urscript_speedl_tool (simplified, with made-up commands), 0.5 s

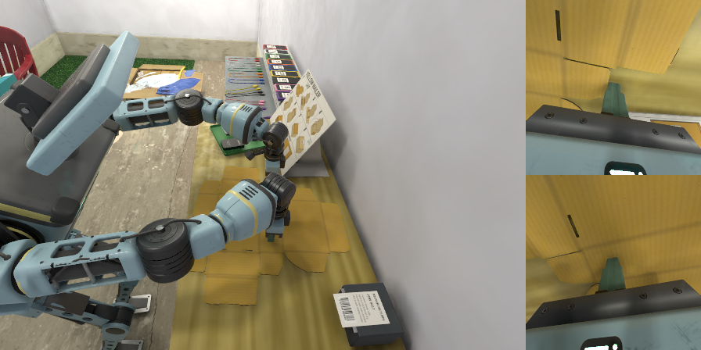R 79 718 488, 0 100 -4, 1 4 100, 0. L 81 720 748, 1 100 3, 1 -3 100, 0. Base. Camera 1582, 5 68 73, 100 -7 0

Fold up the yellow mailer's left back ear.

right: speedl(in_tool([0.000, 0.000, 0.000, 0.00, 0.00, 0.00]), a=5)
right: rq_move(255)
left: speedl(in_tool([0.001, -0.013, -0.050, 0.00, 0.00, 0.00]), a=5)
left: rq_move(254)
set_base([0.000, 0.000, 0.000])
